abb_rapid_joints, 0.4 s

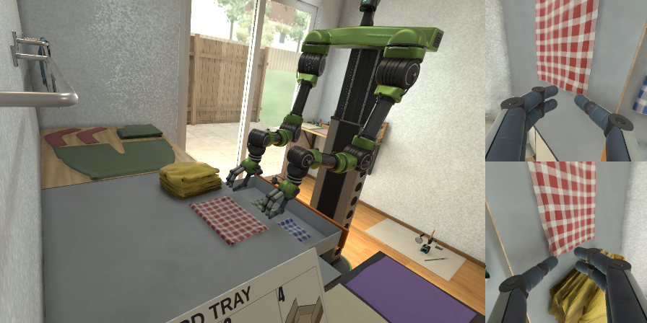R joints -20 14 86 -2 -95 20, 635 -60 882, 71 0 -70, 70 0 71, 24, tips 0 -21 146, 12 20 147, -12 21 146. L joints -6 10 92 0 -96 6, 631 173 881, 71 0 -70, -70 0 -71, 24, tips 0 21 145, 12 -20 146, -12 -20 146. Torso joints 678. Base. Camera 1238 724 1382, -59 -72 -36, -80 59 12
T_ROB_R: MoveAbsJ [-20.0,14.2,86.3,-2.0,-95.4,20.0], vmax, fine, tool0;
T_ROB_R: g_MoveTo 24.4;
T_ROB_R: Set_thumb [0.0,-21.1,145.6];
T_ROB_R: Set_index [11.5,20.3,146.6];
T_ROB_R: Set_middle [-11.5,20.5,146.4];
T_ROB_L: MoveAbsJ [-6.2,9.6,92.2,-0.5,-96.4,6.0], vmax, fine, tool0;
T_ROB_L: g_MoveTo 24.2;
T_ROB_L: Set_thumb [0.0,21.1,145.4];
T_ROB_L: Set_index [11.5,-20.3,146.4];
T_ROB_L: Set_middle [-11.5,-20.1,146.4];
Set_torso [678.3];
Set_base [0.0,0.0,0.0];

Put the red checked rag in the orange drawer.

T_ROB_R: MoveAbsJ [-20.4,13.1,91.3,-1.6,-100.3,20.3], vmax, fine, tool0;
T_ROB_R: g_MoveTo 24.5;
T_ROB_R: Set_thumb [0.0,-21.0,145.6];
T_ROB_R: Set_index [11.5,20.2,146.7];
T_ROB_L: MoveAbsJ [-6.3,8.7,97.0,-0.4,-101.6,6.1], vmax, fine, tool0;
T_ROB_L: Set_thumb [0.0,21.0,145.5];
T_ROB_L: Set_index [11.5,-20.2,146.4];
T_ROB_L: Set_middle [-11.5,-20.0,146.4];
